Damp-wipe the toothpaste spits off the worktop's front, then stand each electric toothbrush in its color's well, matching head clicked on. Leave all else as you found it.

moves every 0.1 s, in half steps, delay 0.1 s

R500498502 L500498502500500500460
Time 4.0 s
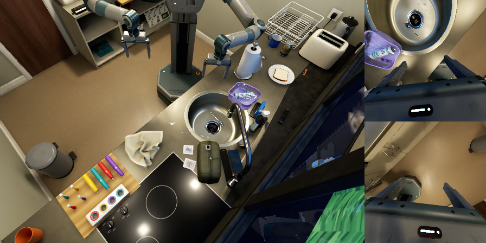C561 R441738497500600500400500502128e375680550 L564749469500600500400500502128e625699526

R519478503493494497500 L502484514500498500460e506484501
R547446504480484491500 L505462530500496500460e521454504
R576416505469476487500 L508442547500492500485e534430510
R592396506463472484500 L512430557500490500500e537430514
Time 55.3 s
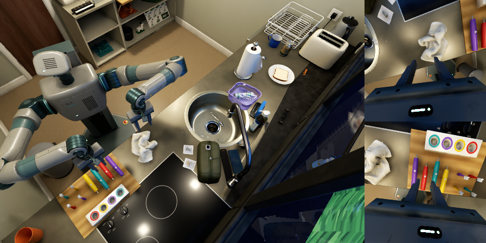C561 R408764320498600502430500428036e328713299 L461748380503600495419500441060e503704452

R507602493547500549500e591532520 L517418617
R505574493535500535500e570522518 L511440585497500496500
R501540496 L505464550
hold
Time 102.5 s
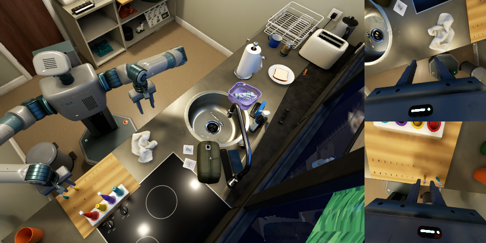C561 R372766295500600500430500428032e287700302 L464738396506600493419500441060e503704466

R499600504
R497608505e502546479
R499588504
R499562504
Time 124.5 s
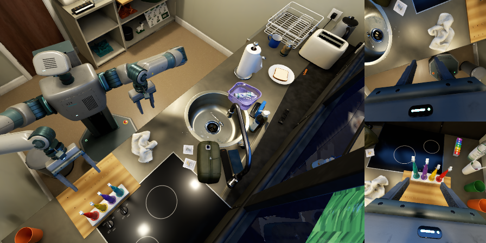C561 R405731299541582460430500428128e293680313 L464738396505600493419500441060e503704466

R455498543
hold
R488500510
hold
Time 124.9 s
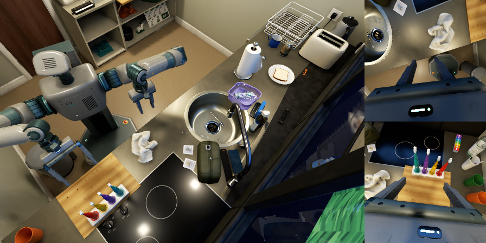C561 R399731304541582460430500428128e288680314 L464738396506600493419500441060e503704466

hold
hold
hold
hold
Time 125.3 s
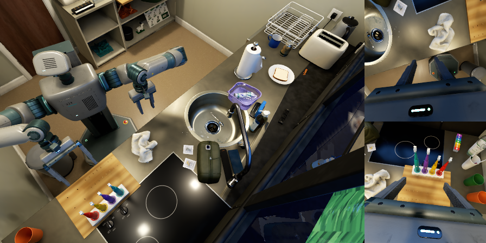C561 R399731304541582460430500428128e288680314 L464738396506600493419500441060e503704466

hold
hold
hold
hold
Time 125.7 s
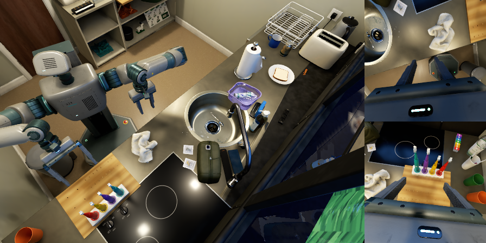C561 R399731304541582460430500428128e288680314 L464738396506600493419500441060e503704466

hold
hold
hold
hold
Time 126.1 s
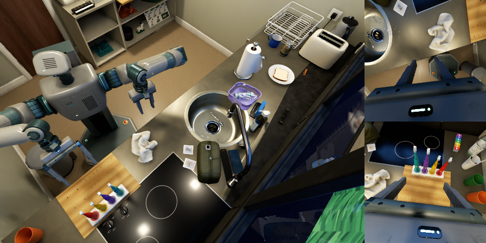C561 R399731304541582460430500428128e288680314 L464738396506600493419500441060e503704466

hold
hold
hold
hold
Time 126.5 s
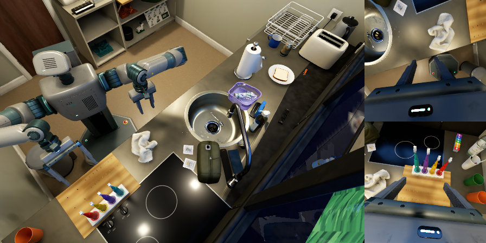C561 R399731304541582460430500428128e288680314 L464738396506600493419500441060e503704466

done
